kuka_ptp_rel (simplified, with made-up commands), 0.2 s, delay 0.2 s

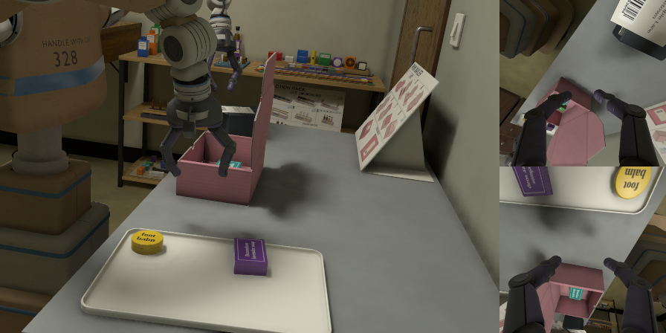R joints 120 38 -118 96 -61 24 -36, 449 -242 893, 7 26 -96, -99 -10 -10, 67, tips 0 -42 146, 0 41 146. L joints 133 54 -115 121 -64 21 26, 383 257 951, 17 -31 -94, 72 69 -9, 33, tips 0 25 146, 0 -25 147. Torso joints 406. Base. Camera 640 -1088 1212, -11 94 -33, 98 15 10

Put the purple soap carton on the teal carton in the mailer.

R: PTP_REL {A1 -3.25, A2 -6.30, A3 -7.00, A4 -19.19, A5 1.35, A6 9.31, A7 -12.04}
R: GRIP(67.3)
L: PTP_REL {A1 0.06, A2 0.06, A3 0.02, A4 0.13, A5 -0.02, A6 -0.01, A7 0.07}
L: GRIP(33.8)
